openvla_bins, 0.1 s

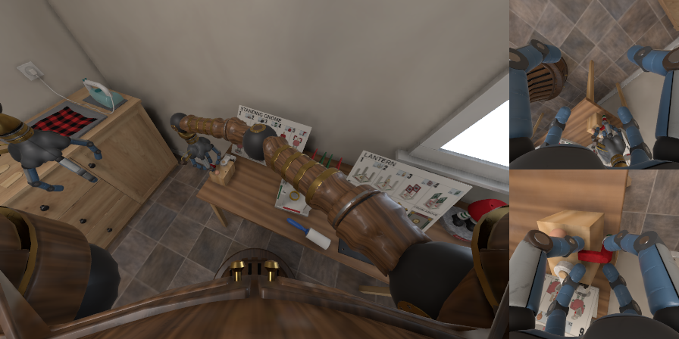R -239 -26 933, 28 62 74, -34 -65 68, 47, tips 0 -33 179, 33 0 179, 0 34 179, -34 0 179. L -645 4 621, 0 54 84, -89 -38 24, 130, tips 0 75 179, 74 0 179, 0 -74 179, -75 0 179. Base. Head 0 57. Camera 869, 0 -54 -84

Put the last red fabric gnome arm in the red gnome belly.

128 128 128 128 128 128 60 128 129 128 127 128 128 128 127 128 129 128 128 128 128 128 128 128 128 170 128 128 128 128 128 128 128 128 128 128 128 128 128 128 128 128 128
